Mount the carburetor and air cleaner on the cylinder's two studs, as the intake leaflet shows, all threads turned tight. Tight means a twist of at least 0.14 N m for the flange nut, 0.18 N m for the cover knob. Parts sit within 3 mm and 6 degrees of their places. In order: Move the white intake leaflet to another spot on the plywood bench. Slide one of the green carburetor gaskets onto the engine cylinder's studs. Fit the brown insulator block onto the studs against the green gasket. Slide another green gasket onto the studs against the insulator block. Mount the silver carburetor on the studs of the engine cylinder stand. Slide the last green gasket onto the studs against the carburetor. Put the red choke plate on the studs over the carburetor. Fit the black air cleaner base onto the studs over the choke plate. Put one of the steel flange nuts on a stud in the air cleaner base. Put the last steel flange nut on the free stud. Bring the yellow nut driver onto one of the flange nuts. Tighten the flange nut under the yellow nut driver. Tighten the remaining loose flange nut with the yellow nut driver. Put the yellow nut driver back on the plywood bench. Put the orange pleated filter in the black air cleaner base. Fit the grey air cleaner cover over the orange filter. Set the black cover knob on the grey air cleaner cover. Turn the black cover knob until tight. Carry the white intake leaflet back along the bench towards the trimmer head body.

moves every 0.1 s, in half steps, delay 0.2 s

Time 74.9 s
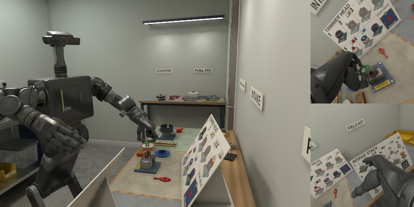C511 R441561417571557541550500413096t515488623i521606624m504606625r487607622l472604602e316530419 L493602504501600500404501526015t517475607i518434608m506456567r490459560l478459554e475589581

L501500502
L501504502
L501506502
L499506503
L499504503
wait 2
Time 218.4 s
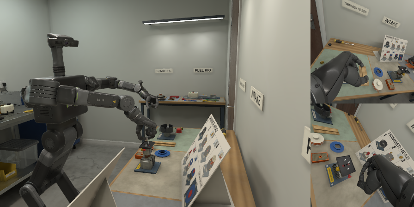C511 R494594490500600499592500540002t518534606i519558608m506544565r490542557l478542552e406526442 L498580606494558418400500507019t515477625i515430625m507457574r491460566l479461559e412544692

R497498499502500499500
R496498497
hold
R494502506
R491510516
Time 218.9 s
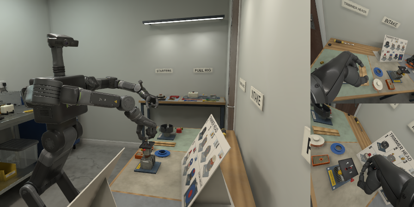C511 R494594492501600500592500540002t518534606i519558608m506544565r490542557l478542552e406527443 L498580606494558419400500507019t515477625i515430625m507457574r491460566l479461559e412544692

R488518525
R489524526e513496511
R490526519e512500509
R492528511
R495522503
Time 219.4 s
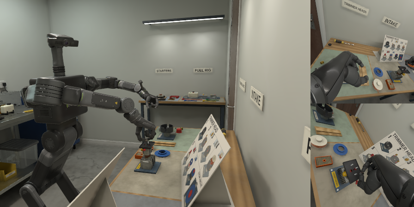C511 R492599497501600500592500540002t518534606i519558608m506544565r490542557l478542552e408526444 L498580606494558419400500507019t515477625i515430625m507457574r491460566l479461559e412544692

hold
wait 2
R497498499
R497498499501500502500
R499500498
R499502498
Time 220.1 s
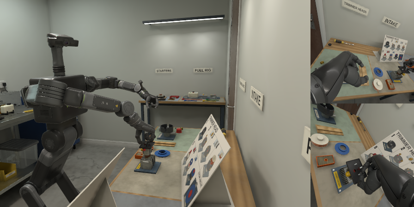C511 R492602497500600500592500540002t518534606i519558608m506544565r490542557l478542552e409528445 L498580606494558418400500507019t515477625i515430625m507457574r491460566l479461559e412544692

R499506498
R497506499
R496508497
R496506497
R496506497
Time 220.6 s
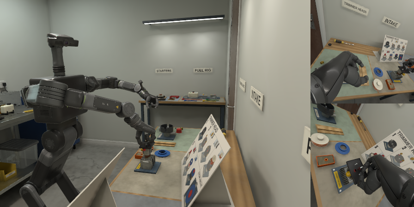C511 R492603497500600500592500540002t518534606i519558608m506544565r490542557l478542552e409529445 L498580606494558418400500507019t515477625i515430625m507457574r491460566l479461559e412544692

R497506499
R497506499
R497498499
hold
hold
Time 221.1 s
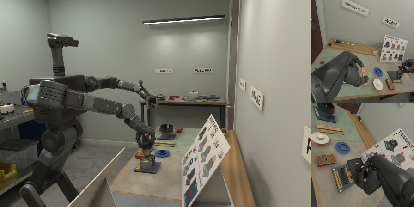C511 R492605497500600500592500540002t518534607i519557608m506544565r490542557l478542552e410529445 L498580606494558418400500507019t515477625i515430625m507457574r491460566l479461559e412544692

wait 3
R496496497500518500500
R496496497500534500500
R496496497500544500500
R496498497502544499500t501502499r500501500
R496498497502544499500i500497498m500500501r500500501l501499501
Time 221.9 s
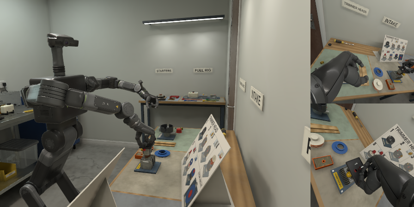C511 R492604497499600500597501524002t517534607i519558608m506544565r490542557l478542552e410528446 L498580606494558418400500507019t515477625i515430625m507457574r491460566l479461559e412544692

R496498497500544500500m500500502r500500502l501499502
R496498497500544500500
R495498498500544500500t500502499m500500502r500500502
R495498498500544500500e520498521
R495498498500544500500
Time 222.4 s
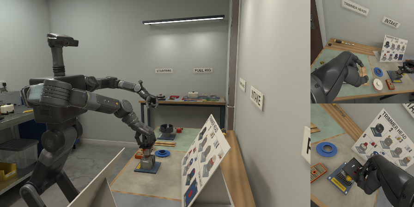C511 R492604497500600501599500488002t518534607i518557608m506544567r490542559l479541554e413529448 L498580606494558418400500507019t515477625i515430625m507457574r491460566l479461559e412544692

R495498498500544500500
R496498500500542500500
R496498500500528500500
hold
R497498499500502500500
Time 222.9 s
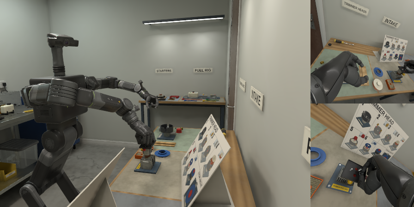C511 R491604497500600501590500457002t517534607i518557608m506544567r490542560l479541554e417529452 L498580606494558418400500507019t515477625i515430625m507457574r491460566l479461559e412544692

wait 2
Lt500501500i500498501
Lt500508501i499490502
Lt500521501i499477501
Lt500529500i500472499
Lt500527498i501475497
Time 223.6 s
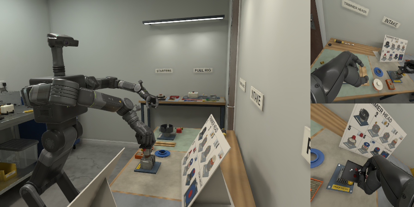C511 R491605497500600501590500456002t517534606i518557608m506544567r490542560l479541554e417529453 L498580606494558419400500507026t515481625i515423627m507457574r491460566l479461559e412544692

Lt500517497
hold
hold
hold
hold
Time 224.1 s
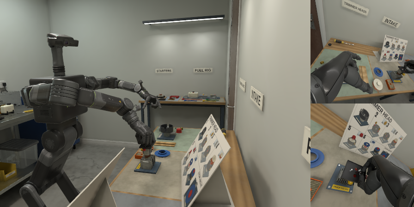C511 R491605497500600501590500456002t517534606i518557608m506544567r490542560l479541554e417529453 L498580606494558419400500507071t515512623i515394623m507457574r491460566l479461559e412544692

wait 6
Rl500500501 L515514524513496499500t501498501i500508502
R497494499t500501500i500499500l500500501 L535532547524492498500t501493501i500514502
R497482499t500499500i500501500l500500499 L550546566533488498500t500489501i499517497
R496468497t500498500l500500499e496478500 L551550568536486499500t500486501i500513493
R494450494502500499500t500497500i500502499 L552550570538486499500i500511486
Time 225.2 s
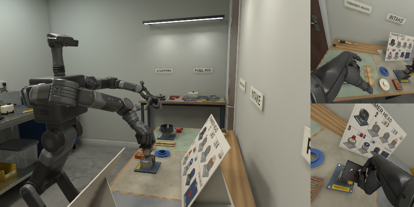C511 R491604497500600501590501456002t517534607i518558608m506544567r490542560l478541555e417529453 L503586613497567426400500503060t515507624i515408625m507457574r491460566l479461559e414545691

R488442486507500496500t500494500i499507500m500500502r500500502l500500502 L552550570539486501500i501511486
R474442469518500490500t500493501i499509500m500499504 L554548569539486501500t500499497i501510490
R460454449529500486500t500495500m500500505 L553550567538486502500t500496493i501510495
R449468437534500483500t500498500m500500504r500500502l500500502 L554550566538486502500t500490486i501509499
R449476437536498483500m500500503r500500502e386518421 L554550566539486504500t501489484i501505500
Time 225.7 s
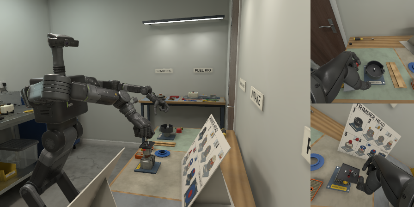C511 R488592493505599510590500456014t517526607i518566607m506543571r490542562l478541556e407525444 L517599631504586450400500492038t516495623i516426608m507457574r491460566l479461559e419552688

R448480439536498483500r500500502 L555552568539488504500t501490487i501505500
R451480440538498482500r500500502l501500501 L557554571540488506500t501491494
R451482440539498483500 L556556572538488507500t501491498i500502500
R450484438539498483500r500499501 L555554568538486507500t500496499i500502499
R450482438537498484500r500499501l500499501 L551556559535488506500t500494498i501508497m500500498r499500498l500500499
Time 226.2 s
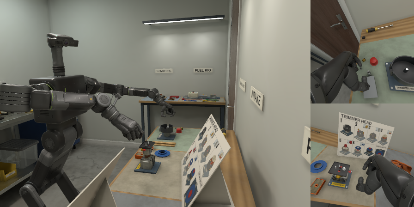C511 R477587480519590539590500457014t517526607i517568607m506543574r490542565l478540558e380531428 L530612649503598478402499482018t517478607i518434608m507457574r491460566l479461559e430560680

R451482440536500483500 L546554546531490506500t499500500i500500501m499500500r500500501l500500501
R452484442537498484500 L534554525523492504500t501497501i500498501r500500501l500500501
R450484443537498484500l501500501 L522548506t501498501m500500501l500500501
R454484445534498483500l501500501 L510532497506498499500
R456484449533500484500
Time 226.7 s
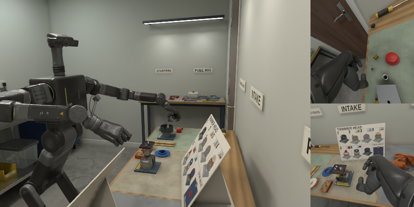C511 R466583467529571564591501458014t517526607i517568607m506543574r490541566l478539559e355538425 L540626659500600499403499474013t517473607i518435608m506457574r490460566l479461560e440567669

R468488463526500488500
R482492480
hold
hold
hold
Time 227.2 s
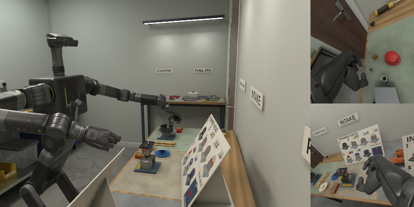C511 R460580459534557575591500458014t517526607i517568607m506543574r490541566l479539559e345540425 L541627659500600501403500474012t518472606i518434608m506457574r490460566l478461560e440568668

hold
hold
R499498503
L501498502
L501498502
hold
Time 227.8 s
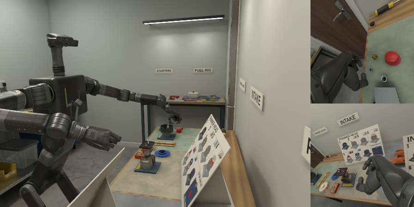C511 R460580460534557575591500458014t517526607i517568607m506543574r490541566l479539559e345540425 L541628659500600501403500474012t518472606i518434608m506457574r490460566l478461560e440568668

hold
L497498499500502500500
L498504496500512500500t500499500i500501500
L499510494500522500500e501496502
L502514492499528498500
L502514492499528498500
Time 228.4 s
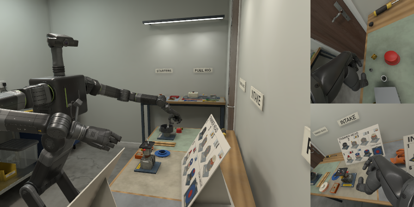C511 R460580460534557575591500458014t517526607i517568607m506543574r490541566l479539559e345540425 L541629658500600501402500481011t518472606i518435608m506457574r490460566l478461560e440568668

L501514490500530500500
L501514490500530500500
L501514490500530500500
L501516493498528501500
L501516493500524500500
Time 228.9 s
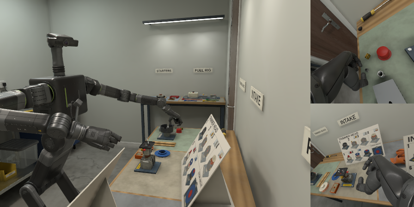C511 R460580460534557575591500458014t517526607i517568607m506543574r490541566l479539559e345540425 L542632656500600500400500505010t518471606i518435608m506457574r490460566l478461560e441569666

L500514496499516498500
L499512498500510500500
L500510500
L499506498
hold
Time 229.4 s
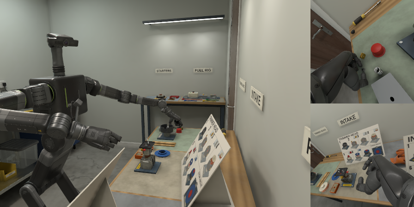C511 R460580460534557575591500458014t517526607i517568607m506543574r490541566l479539559e345540425 L542636655500600500402500518010t518471606i518435608m506457574r490460566l478461560e443571663

hold
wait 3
L499498503i499499500
hold
hold
hold
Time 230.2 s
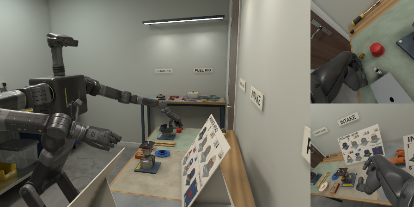C511 R460580460534557575591500458014t517526607i517568607m506543574r490541566l479539559e345540425 L542636655500600500402500517010t518471606i517435607m506457574r490460566l478461560e443571663

L498500501
Lt500497500i500502500
L498502501t500495500i500505500
hold
Li501504500
L497500499i500504501
Lt500499500i500504501
Lt500498500i500504500
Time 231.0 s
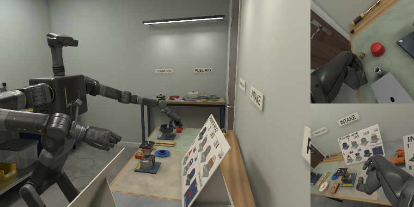C511 R460580460534557575591500458014t517526607i517568608m506543574r490541566l479539559e345540425 L542637655500600500402500517003t518466606i518439607m506457574r490460566l478461560e443571663

L498502501t500497500i501505500
Lt500501500i500501500
Lt500499499i500502499m500500499r500500499l500500499
R498498501 Lt501497498i501503498m500500497r500500497l501500497
hold
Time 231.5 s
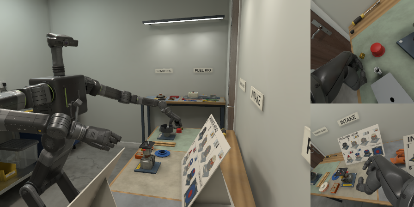C511 R460580460534557575591500458014t517526607i517568608m506543574r490541566l479539559e345540425 L542636655500600500402500517001t517466607i518442608m506457574r490460566l478461560e443571663

Li501504499m500500497r500500497
Lt500496498m500500497r500500497l501500497
Lm500500497
Lm500500497r500500497
L497498499i500504498m500500497r500500497l500500498
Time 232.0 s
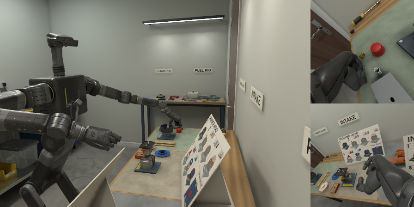C511 R460580460534557575591500458014t517526607i517568607m506543574r490541566l479539559e345540425 L542636655500600500402500517001t518466606i519442608m507457569r490460562l479461556e443571663

L497488499
L497472499
L499448498m500499498r499499499l500499499
L493428483
L486414462t500498499i501503499m500499499r499498500
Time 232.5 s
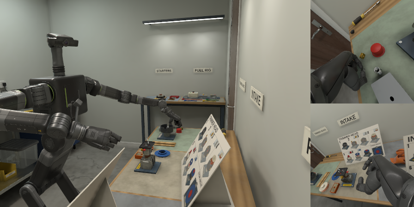C511 R460580460534557575591500458014t517526607i517568607m506543574r490541566l479539559e345540425 L542634655500600500402500517001t518465606i518442608m507457566r491460559l479461553e442569665

L478412439500498500500m500500502l500499501
L472414424r500499501l500500501
L469420414500498500500r500500501e494472517
L465428407500498500500m500500501e500478509
L465434403t500496498i500504498e507482501
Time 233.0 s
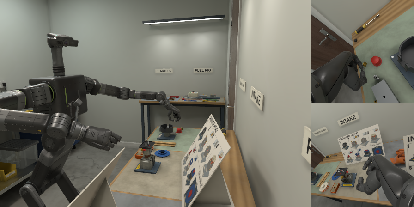C511 R460580460534557575591500458014t517526607i517568607m506543574r490541566l479539559e345540425 L538615643500600500401500516001t518466606i519443608m507456566r490458559l478459554e439563671

L464438401498498501500m500500499r500499499
L466440400498498501500t500495498l501499499
L465446398498496501500m500500498r500499498
L464450397
L463454395500498500500l500500499
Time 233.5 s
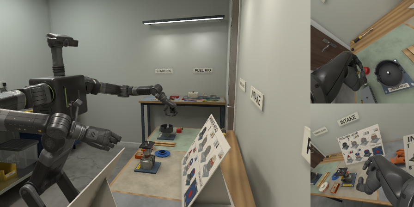C511 R460580460534557575591500458014t517526607i517568607m506543574r490541566l479539559e345540425 L529599618500600500401500514001t518466606i518443608m507456566r490458558l479459553e442560669

L463456395500498500500
L461460391
L461464391501496502500e542496443
L460470390
L463474390
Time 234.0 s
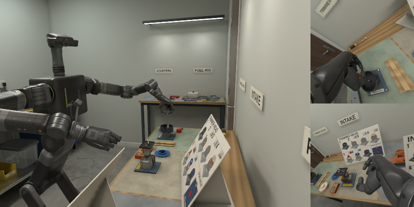C511 R460580460534557575591500458014t517526607i517568607m506543574r490541566l479539559e345540425 L521590595501600500401501512001t518466606i518443608m507456565r490458557l478459552e451561658

L460478390500498500500
L460482390500496500500t501497498i501503498
L459488388t500498499m500500501r500500501l500500501
L459494388500498500500m500500502r500501502l501501502e530498408
L460498390500498500500i500503499e524496407
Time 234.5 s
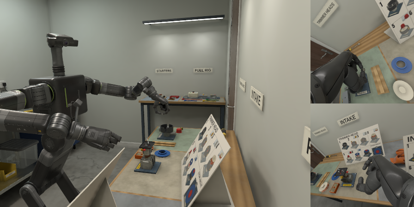C511 R460580460534557575591500458014t517526607i517568607m506543574r490541566l479539559e345540425 L511584566500600500400500509001t518466606i519443608m507456565r490458558l478459552e460561639

L460502390500496500500t500497499m500500502r500500502e519498401
L460506390e512502397
L458514391e505504397
L461520391499498498500e499504398
L463524395499496498500
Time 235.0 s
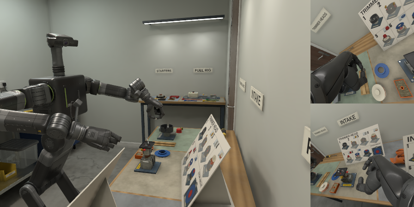C511 R460580459534557575591500458014t517526607i517568608m506543574r490541566l479539559e345540425 L502585541500600501400500507001t518466607i518443608m507456567r490458560l479460554e464561616

L467530402
L471532418498498501500
L480534438
L489526463
L496514484
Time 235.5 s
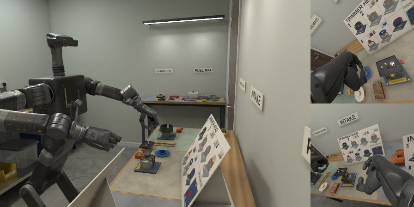C511 R460580459534557575591500458014t517526607i517568607m506543574r490541566l479539559e345540425 L494593517500600501400500505001t518466607i518443608m507456567r490458560l479460554e461563595

hold
hold
hold
hold
hold
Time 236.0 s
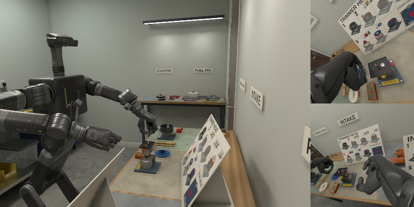C511 R460580460534557575591500458014t517526607i517568607m506543574r490541566l479539559e345540425 L494595514500600500400500505001t518466607i518443608m507456567r490458560l479460554e460564593

hold
L500496504
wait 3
L497504490
L496512477
L497520470
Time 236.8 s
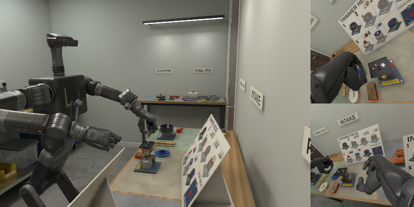C511 R460580460534557575591500458014t517526607i517568608m506543574r490541566l479539559e345540425 L494595514500600500400500505001t518466607i518443608m507456567r490458560l479460554e460564593

L500524475499500498500
L499526485
L499524494
L497516499
hold
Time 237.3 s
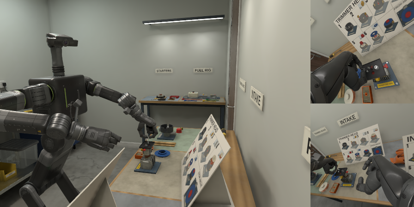C511 R460580459534557575591500458014t517526607i517568607m506543574r490541566l479539559e345540425 L494600509500600500400500505001t518466607i518443608m507456567r490458560l479460554e458566588

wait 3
L499498503
hold
L499502503498500501500
L499504503
L499506503
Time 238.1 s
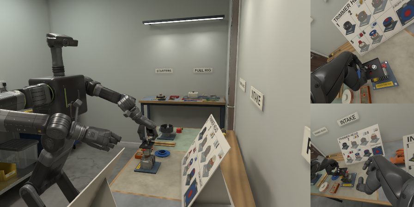C511 R460580459534557575591500458014t517526607i517568607m506543574r490541566l479539559e345540425 L494602508500600500400500505001t518466607i518443608m507456567r490458560l479460554e458566588

L499506503
L499506503e501496497
L499506503
L499504503
L499506503
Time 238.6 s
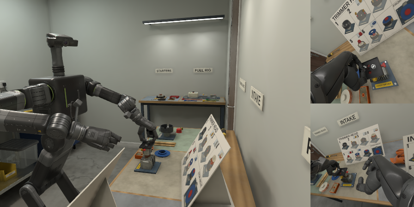C511 R460580459534557575591500458014t517526607i517568607m506543574r490541566l479539559e345540425 L494604508500600499400500505001t518466607i518443608m507456567r490458560l479460554e458567589

L499498503
hold
hold
hold
hold
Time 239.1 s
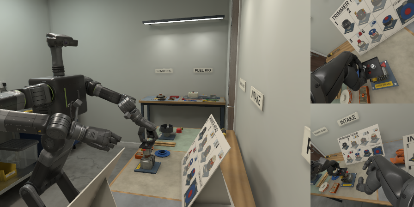C511 R460580459534557575591500458014t517526607i517568607m506543574r490541566l479539559e345540425 L494605508500600499400500505001t517466607i518443608m507456567r490458560l479460554e458567589

hold
L499496503500516500500
L499496503500532500500
L499496503500542500500
L501496502500544500500
L500496500500544500500i501503498
L500496500500544500500t500496498i501504498r500500499
